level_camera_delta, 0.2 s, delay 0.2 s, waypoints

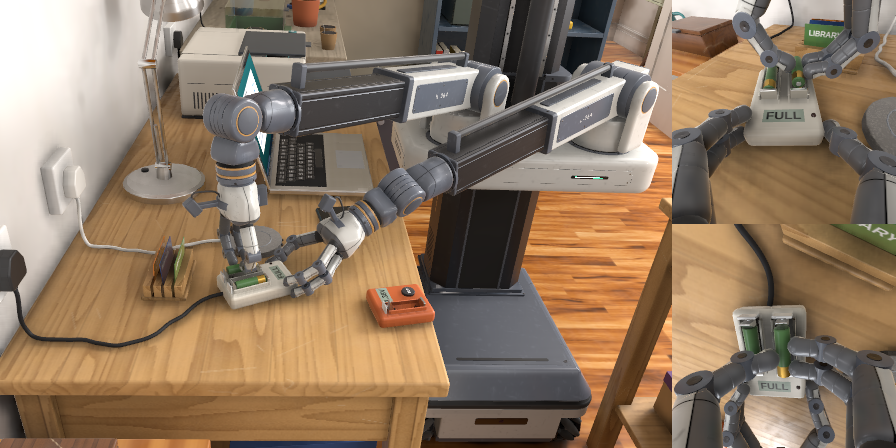R -122 563 826, 5 99 -11, -47 12 88, 7, tips 0 -13 130, 12 11 131, -12 11 132. L -54 583 844, -79 42 -46, -46 9 88, 69, tips 0 45 146, 12 -38 146, -12 -43 147. Camera 1343, 3 50 87, 100 -5 0

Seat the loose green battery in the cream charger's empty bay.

R501510501500502500493t500519485i500482487m500482488 L500501500500502500496t500498500i500499500m500504500
